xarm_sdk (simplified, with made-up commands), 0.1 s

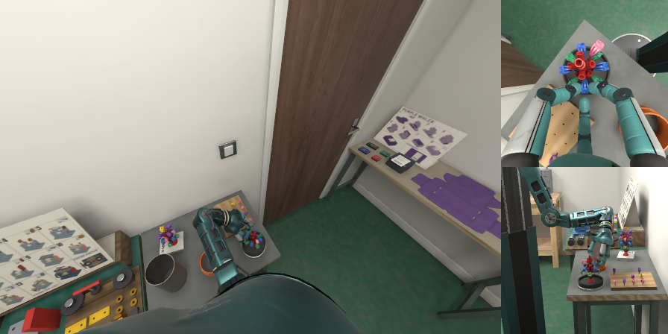R 388 156 101, 5 -42 -91, -83 49 -27, 16, tips 0 -14 153, 13 8 153, -17 10 153. Base. Head 20 47. Camera 105 27 880, 64 23 -73, 34 -94 0
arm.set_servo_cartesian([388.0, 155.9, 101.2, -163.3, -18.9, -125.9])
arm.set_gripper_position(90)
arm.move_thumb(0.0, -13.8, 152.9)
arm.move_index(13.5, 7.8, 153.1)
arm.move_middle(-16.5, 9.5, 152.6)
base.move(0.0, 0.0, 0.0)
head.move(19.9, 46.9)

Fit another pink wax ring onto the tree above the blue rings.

arm.set_servo_cartesian([387.8, 156.0, 101.0, -163.3, -18.9, -125.9])
arm.set_gripper_position(4)
arm.move_thumb(0.0, -9.1, 150.8)
arm.move_index(7.6, 4.8, 150.2)
arm.move_middle(-16.7, 9.9, 152.8)
base.move(0.2, 0.0, 0.0)
head.move(20.1, 47.0)
